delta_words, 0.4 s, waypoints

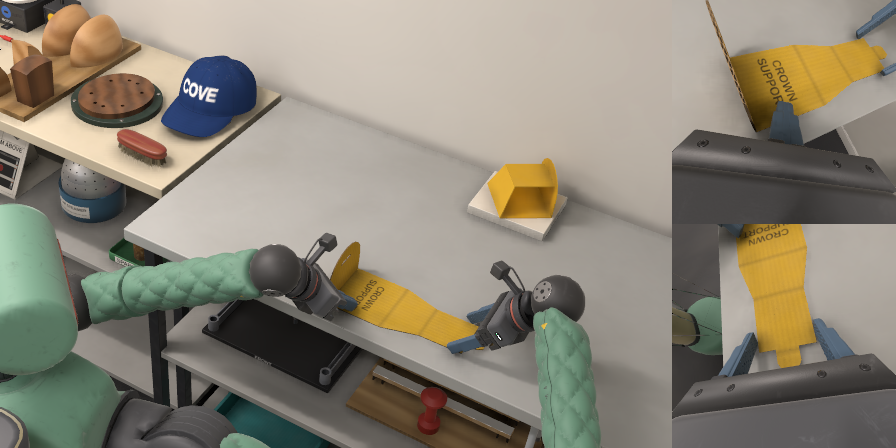R 324 1239 1255, -60 73 34, 49 0 87, 79. L 114 1239 1314, 66 66 36, 48 0 -88, 0. Camera 1256, 5 63 78, 100 -7 0

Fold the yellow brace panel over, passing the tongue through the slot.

R left 7 up 26 away 4 tipnear 7 tipright 12 close 3 L right 1 down 4 tipaway 0
